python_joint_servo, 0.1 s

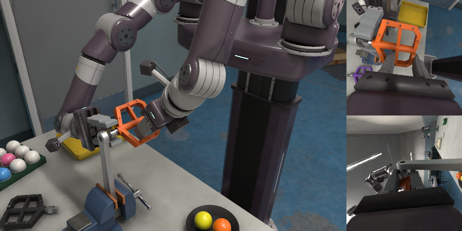R joints 1 96 12 41 -81 -106 -59, 533 19 253, 0 95 32, 4 32 -95, 32. L joints 0 40 23 97 68 44 30, 449 44 240, 0 -65 -76, -100 0 0, 45. Torso joints 847. Base. Camera 816 496 614, -60 -62 -51, -72 69 1
right.servo_j([0.010, 1.667, 0.201, 0.722, -1.405, -1.853, -1.032])
right.gripper.move(0.032)
left.servo_j([-0.004, 0.698, 0.396, 1.692, 1.187, 0.770, 0.522])
left.gripper.move(0.045)
torso.move(0.847)
base.move(0.000, 0.000, 0.000)

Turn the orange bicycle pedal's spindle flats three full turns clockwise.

right.servo_j([0.019, 1.626, 0.222, 0.750, -1.435, -1.825, -1.062])
right.gripper.move(0.034)
left.servo_j([0.000, 0.699, 0.395, 1.691, 1.188, 0.772, 0.527])
left.gripper.move(0.036)
